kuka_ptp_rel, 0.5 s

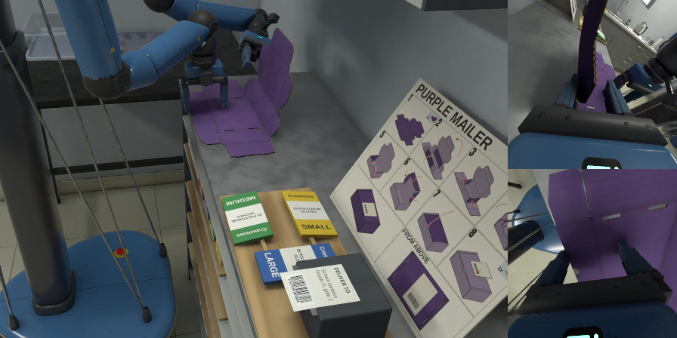R joints -42 4 99 -1 -101 132, 366 37 14, 3 0 -100, 100 -1 3, 92. L joints 10 27 50 68 -109 92, 520 98 93, -24 -93 -28, -93 13 35, 48. Torso joints 750. Base. Camera 170 -1210 637, 22 81 -55, 97 -24 4

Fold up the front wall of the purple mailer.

R: GRIP(91.6)
L: PTP_REL {A1 0.30, A2 -13.12, A3 15.85, A4 -3.93, A5 9.26, A6 -14.16}
L: GRIP(47.6)
